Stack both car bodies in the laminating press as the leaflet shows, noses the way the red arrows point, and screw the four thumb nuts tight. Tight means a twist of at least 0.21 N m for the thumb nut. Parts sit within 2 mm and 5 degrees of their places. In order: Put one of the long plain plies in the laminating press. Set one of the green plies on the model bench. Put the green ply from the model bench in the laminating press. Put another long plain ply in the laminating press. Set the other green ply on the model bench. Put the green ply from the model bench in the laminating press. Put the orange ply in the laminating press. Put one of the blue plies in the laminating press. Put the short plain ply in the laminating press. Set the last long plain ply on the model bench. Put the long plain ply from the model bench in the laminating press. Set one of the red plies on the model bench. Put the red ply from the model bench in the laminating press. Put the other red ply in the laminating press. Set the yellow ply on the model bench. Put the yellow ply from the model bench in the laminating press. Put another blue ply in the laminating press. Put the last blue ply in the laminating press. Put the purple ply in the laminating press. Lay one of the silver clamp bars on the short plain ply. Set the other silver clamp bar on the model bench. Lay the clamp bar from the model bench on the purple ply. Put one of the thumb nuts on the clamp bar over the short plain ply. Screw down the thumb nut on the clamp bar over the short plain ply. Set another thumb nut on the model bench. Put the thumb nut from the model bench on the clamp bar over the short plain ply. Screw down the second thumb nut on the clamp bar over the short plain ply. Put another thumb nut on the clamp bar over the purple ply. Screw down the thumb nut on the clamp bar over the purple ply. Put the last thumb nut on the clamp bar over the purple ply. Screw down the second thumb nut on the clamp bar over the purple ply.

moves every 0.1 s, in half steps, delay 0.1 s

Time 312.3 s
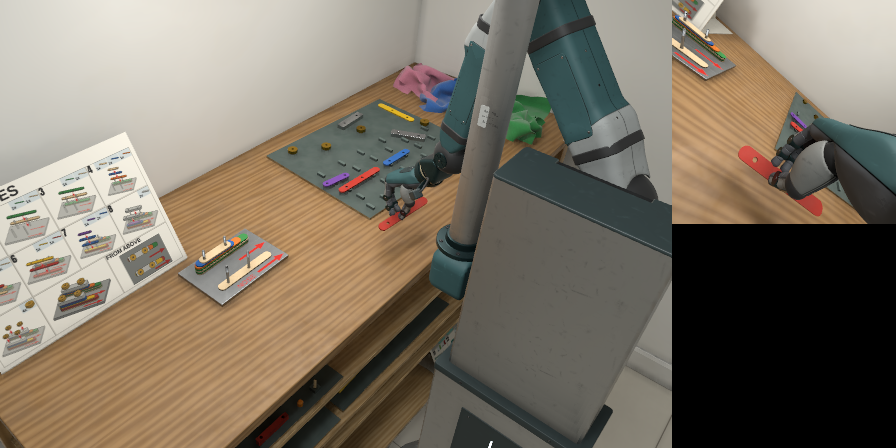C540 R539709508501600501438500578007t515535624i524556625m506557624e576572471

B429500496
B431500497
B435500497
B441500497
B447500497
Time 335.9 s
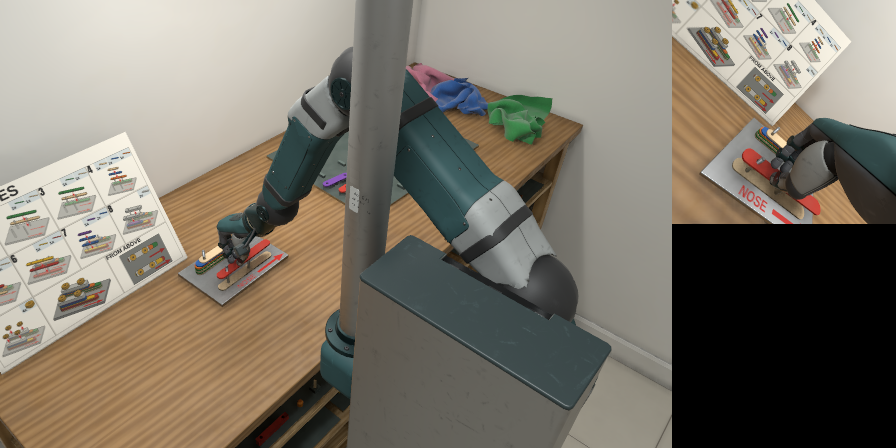C540 R455716477497600503427496568004t514536624i523554625m506558625e513590427

R502502500
R504500503
R502500502
hold
R498500500
R498500498
hold
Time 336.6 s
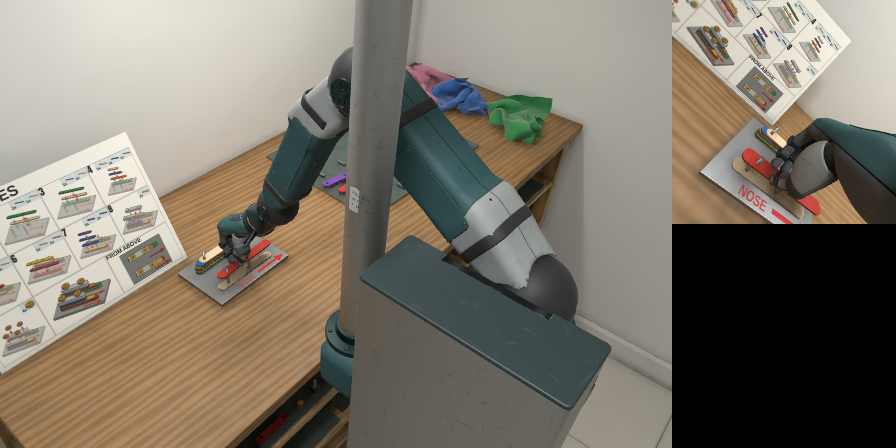C540 R455717478497600503427496568004t514536624i523554625m506558625e513590427

hold
R501500496
hold
R502500498
hold
R500500500
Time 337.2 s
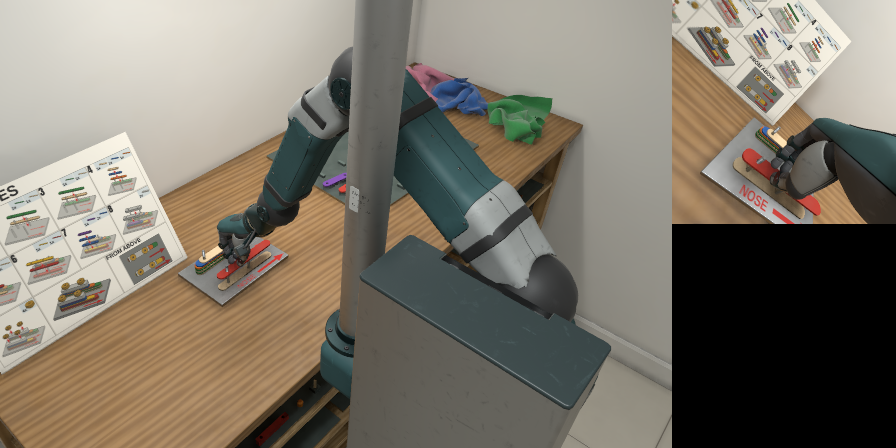C540 R455717477497600503427496568004t514537623i523554625m506558625e513590427

hold
hold
R500500500
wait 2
R500510500
R500518500
R500522500
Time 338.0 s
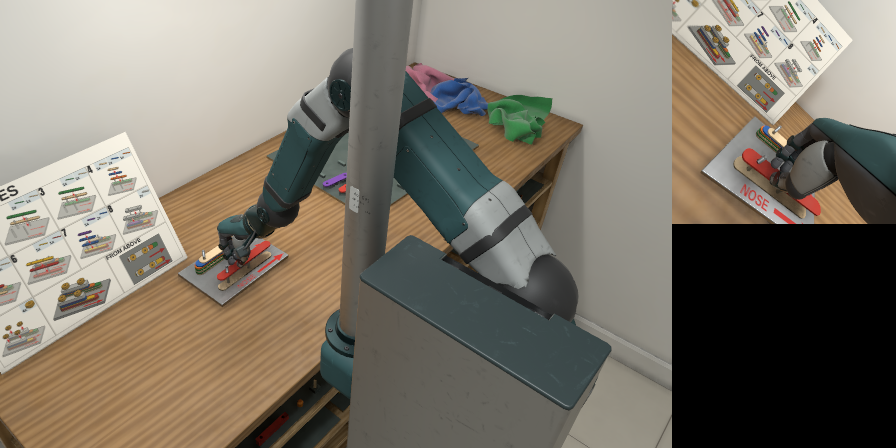C540 R455718477497600503427496568004t514537623i523554625m506558625e513591428

R500520500
R500520500
R500520500
R500514500
R500506500
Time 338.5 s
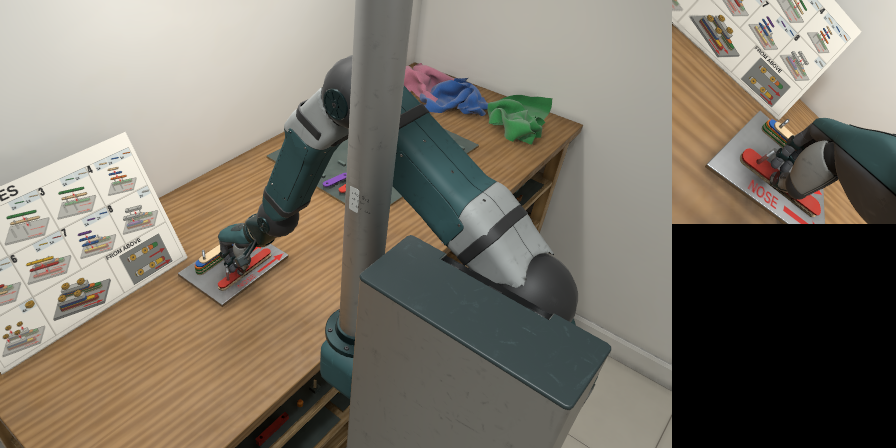C540 R455724477497600503427496568004t514537624i523554625m506558625e511595430

hold
R500502500
hold
hold
Ri499497499m500495498
Rt502505498i500501499m500498498
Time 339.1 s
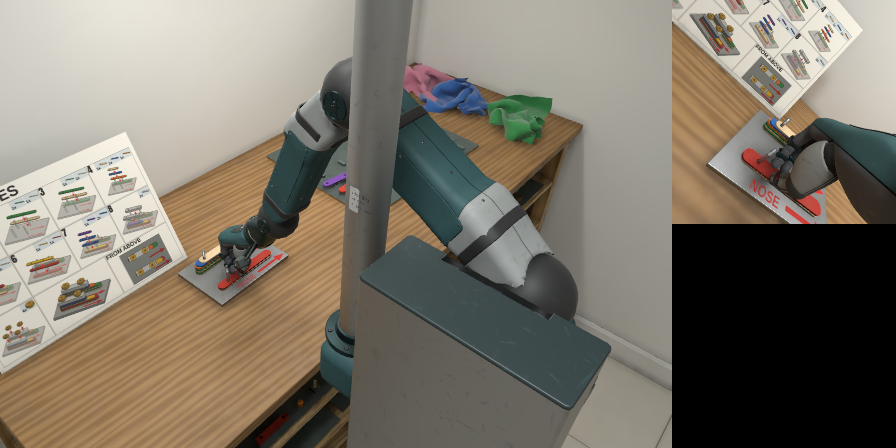C540 R455724477497600503427496568004t514537624i523554625m506558625e511596430

Rt501497500i500507500m500504499
Rt501491501i501511501m500508500
Rt501490501i501510501m500508501
Rt500493501
hold
